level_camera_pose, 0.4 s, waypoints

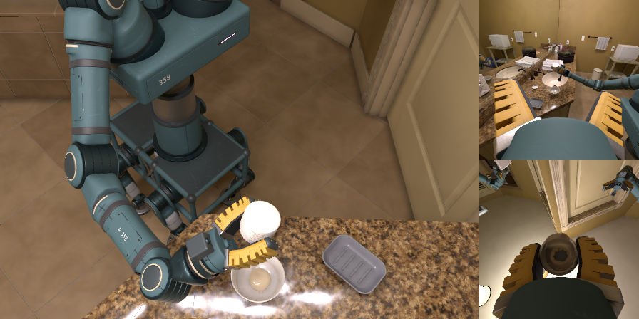R 41 620 303, 79 -55 26, -31 0 95, 49. L 307 421 738, -55 7 -83, -83 11 55, 87. Camera 890, 1 82 57, 100 -2 0
R510655326579445526469500595049 L577605434445507417417511555087

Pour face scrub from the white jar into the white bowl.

R510622326580446526468500595040 L577605435445507417417511555087
